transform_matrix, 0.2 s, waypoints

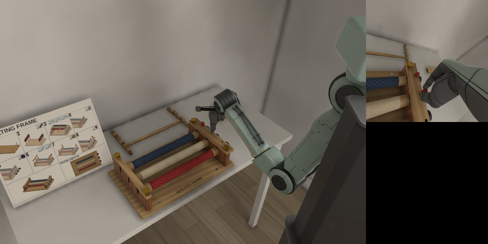R 498 313 966, 0 1 -100, 100 1 0, 2, tips 21 40 148, 22 68 151, 8 54 76, -13 52 67. Base. Camera -599 398 1871, 77 4 -63, 8 -100 4
matrix: -0.009 1.000 0.001 0.498 1.000 0.009 0.014 0.313 0.014 0.002 -1.000 0.966; gripper: 0.002; thumb: 0.021 0.040 0.148; index: 0.022 0.068 0.151; middle: 0.008 0.054 0.076; ring: -0.013 0.052 0.067
base: 0.000 0.000 0.000

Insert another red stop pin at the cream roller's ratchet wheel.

matrix: -0.009 1.000 -0.002 0.498 1.000 0.009 -0.002 0.313 -0.002 -0.002 -1.000 0.960; gripper: 0.000; thumb: 0.023 0.054 0.144; index: 0.024 0.053 0.144; middle: 0.008 0.053 0.077; ring: -0.013 0.051 0.067
base: 0.000 0.000 0.001
